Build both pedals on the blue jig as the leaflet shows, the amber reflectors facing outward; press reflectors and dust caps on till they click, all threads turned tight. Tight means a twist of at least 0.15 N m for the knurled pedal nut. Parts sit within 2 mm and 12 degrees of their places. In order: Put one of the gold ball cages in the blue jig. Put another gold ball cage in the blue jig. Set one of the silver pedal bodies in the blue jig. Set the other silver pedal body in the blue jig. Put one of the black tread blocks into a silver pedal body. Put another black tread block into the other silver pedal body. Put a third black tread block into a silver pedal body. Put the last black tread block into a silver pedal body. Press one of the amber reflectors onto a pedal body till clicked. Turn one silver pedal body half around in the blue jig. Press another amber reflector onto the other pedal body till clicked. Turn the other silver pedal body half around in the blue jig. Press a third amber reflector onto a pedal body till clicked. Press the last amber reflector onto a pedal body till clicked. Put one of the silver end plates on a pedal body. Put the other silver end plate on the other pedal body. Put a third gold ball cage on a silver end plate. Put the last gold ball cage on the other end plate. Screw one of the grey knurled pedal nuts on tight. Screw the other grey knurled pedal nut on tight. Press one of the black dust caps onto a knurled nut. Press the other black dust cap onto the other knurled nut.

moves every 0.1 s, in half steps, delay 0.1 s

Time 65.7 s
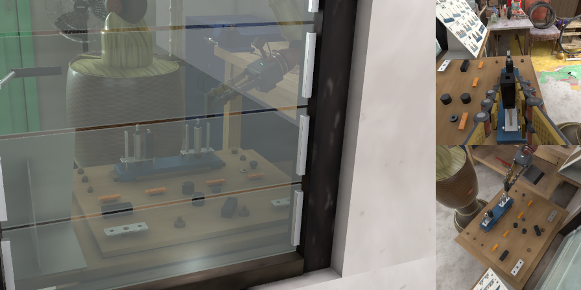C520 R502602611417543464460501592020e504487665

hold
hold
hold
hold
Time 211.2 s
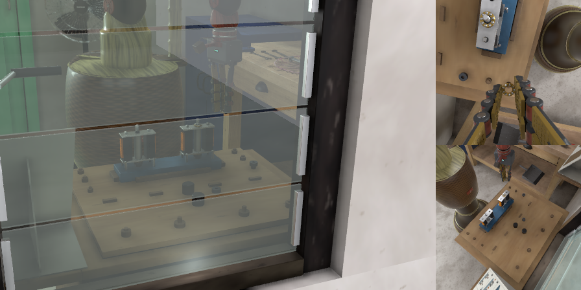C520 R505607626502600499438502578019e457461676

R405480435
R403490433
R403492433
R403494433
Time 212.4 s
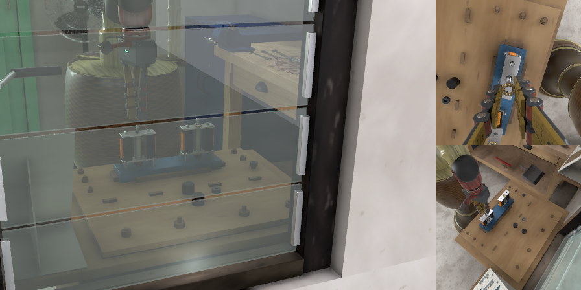C520 R454604590502600500438501578019e438460664

hold
hold
hold
R498506502498500500500
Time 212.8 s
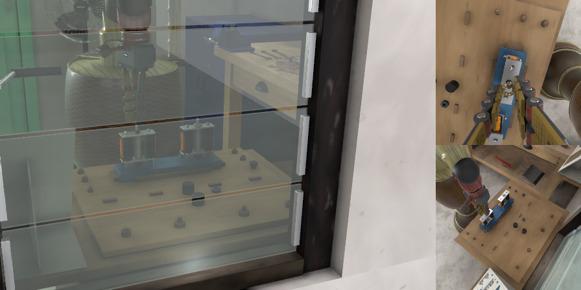C520 R453605590501600499438501578019e438461662

R498514502498500502500
R498522504
R498522502498500502500
R498520502
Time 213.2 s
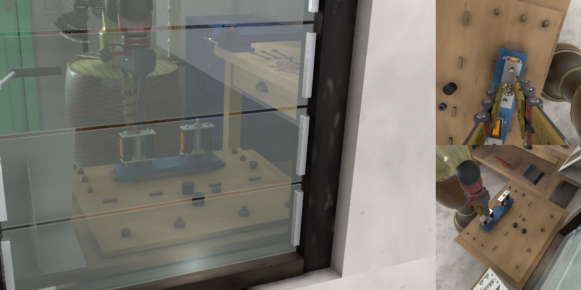C520 R453609590500600498438501578019e439462661

R500514502
R500506502
hold
R498498502
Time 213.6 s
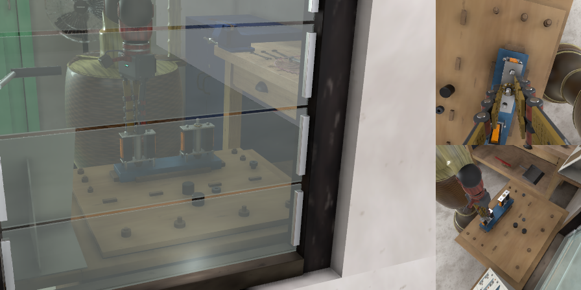C520 R453612590500600497438502578019e439464659

hold
R498498502500500500511
hold
hold
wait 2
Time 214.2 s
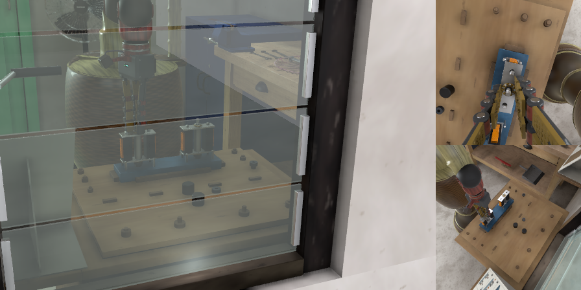C520 R453612590500600497438502578023e439464659

hold
R500494502
R500474502
R502450502
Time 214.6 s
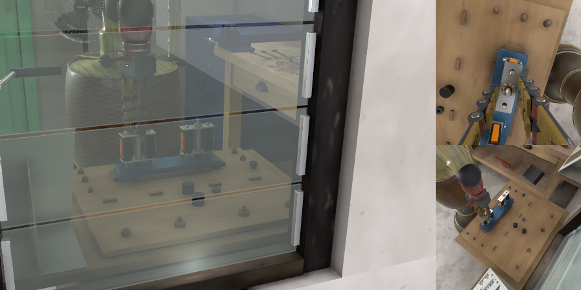C520 R453611590500600498438502578031e439464659

R517428506500494500500
R539426510500488500503
R569452516500478500500
R592488520502472498500
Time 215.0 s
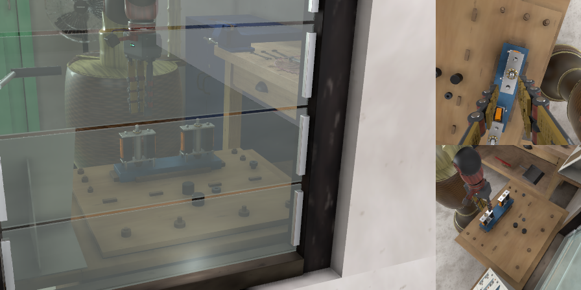C520 R458598591500600497434502575031e439459667

R606510524502468498500
R606514522502466498500
R604514524500466498500
R604512526500468498500
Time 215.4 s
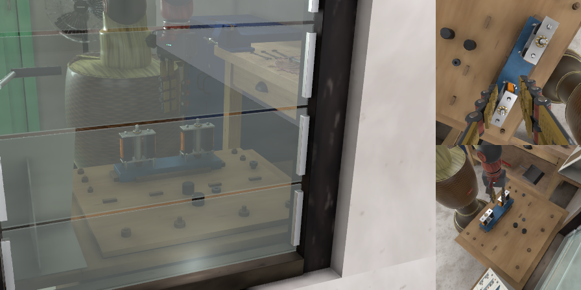C520 R479600595500600498419501558034e446459667

R606512526500468498500
R606514526502466498500
R604520524502466496500
R600524523500468496500
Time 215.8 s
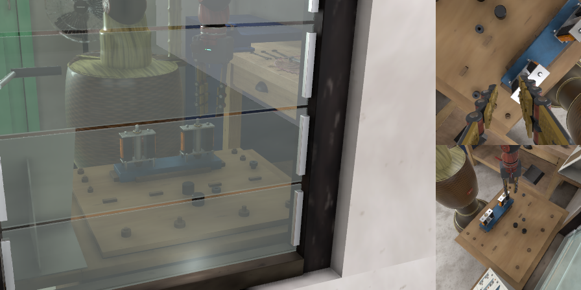C520 R501603600500600499408500538033e456462665

R594538521500470496500
R586552520500472498500
R570572518500478498500
R555584514500482498500
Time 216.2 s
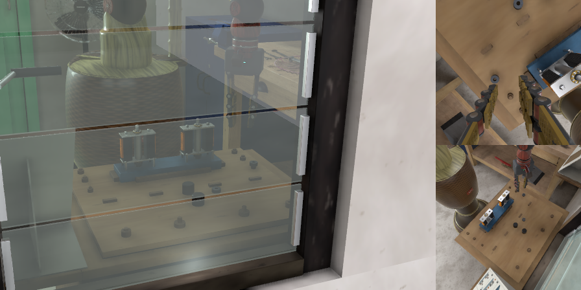C520 R520612604500600499402500519034e468469661

R533584510500488496500
R516574504500494496500
R504554502
R500536502
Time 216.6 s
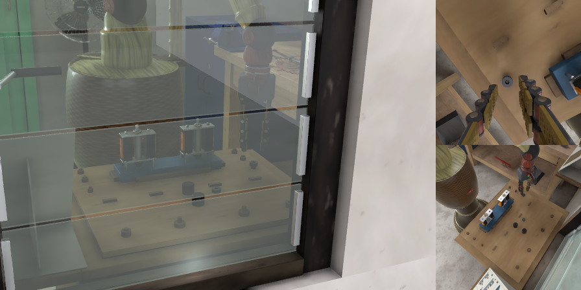C520 R527628605501600500401501512034e478478655

hold
R498504502
hold
hold
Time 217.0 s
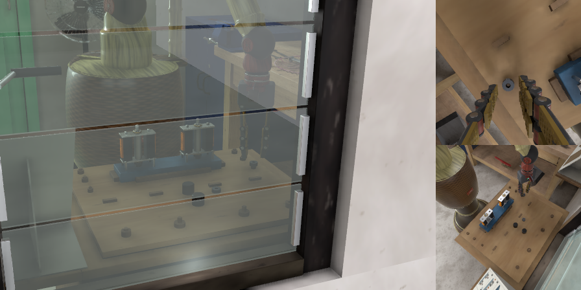C520 R527632605501600499401501512034e479481653

hold
R498512500
R498524500
R498528502
R500518500
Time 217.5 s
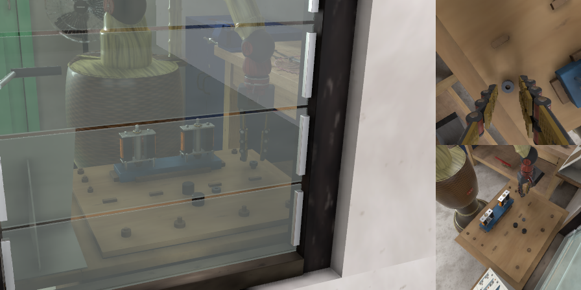C520 R527635605501600500401501512034e481483652

hold
hold
hold
R496496502500500500466
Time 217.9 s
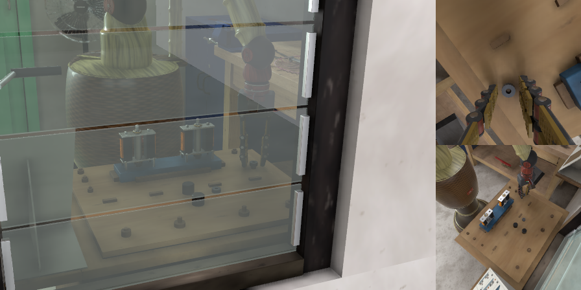C520 R528637605501600499401501512033e482485651

hold
hold
hold
hold
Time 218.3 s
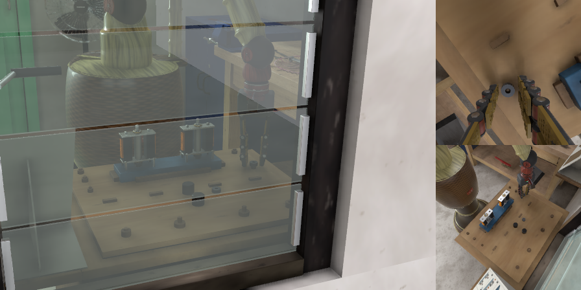C520 R527637605501600499401501512028e482485651

hold
hold
hold
hold
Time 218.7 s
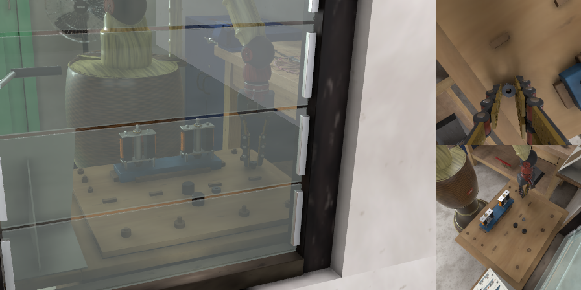C520 R527637605501600499401501512020e482485651

hold
R498474502
R496448502
R490416501
